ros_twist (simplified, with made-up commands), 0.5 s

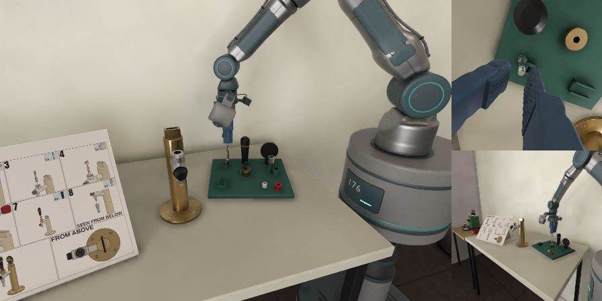R 503 -298 119, 0 0 -100, 29 96 1, 20. Base. Camera 823 519 497, -32 -84 -43, -93 36 -2

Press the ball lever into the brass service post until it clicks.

twist: {linear: {x: 0.001, y: 0.000, z: -0.043}, angular: {x: -0.01, y: -0.01, z: 0.00}}
gripper: {position: 0.015}
cmd_vel: {linear: {x: 0.000, y: 0.000}, angular: {z: 0.000}}
